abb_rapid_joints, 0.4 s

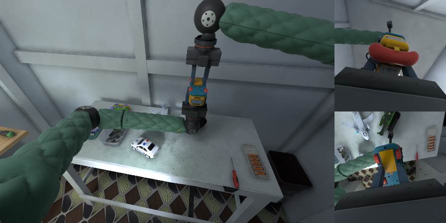R joints 102 34 -82 115 102 -98 -98, 647 -28 442, 4 1 -100, 1 -100 -1, 33. L joints 67 27 -94 106 -114 -98 99, 651 -28 396, 0 0 100, 0 100 0, 57. Torso joints 670. Base. Head 9 39. Camera 149 13 689, 76 13 -64, 16 -99 0
T_ROB_R: MoveAbsJ [101.7,33.7,-81.9,114.8,102.5,-98.3,-97.8], vmax, fine, tool0;
T_ROB_R: g_MoveTo 32.7;
T_ROB_L: MoveAbsJ [67.4,26.9,-93.6,105.6,-114.1,-97.6,98.8], vmax, fine, tool0;
T_ROB_L: g_MoveTo 57.3;
Set_torso [669.8];
Set_base [0.0,0.0,0.0];
Set_head [9.4,39.0];

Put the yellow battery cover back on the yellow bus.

T_ROB_R: g_MoveTo 47.7;
T_ROB_L: MoveAbsJ [67.5,26.9,-93.6,105.7,-114.0,-97.6,98.7], vmax, fine, tool0;
T_ROB_L: g_MoveTo 47.4;
Set_base [-0.1,0.0,0.0];
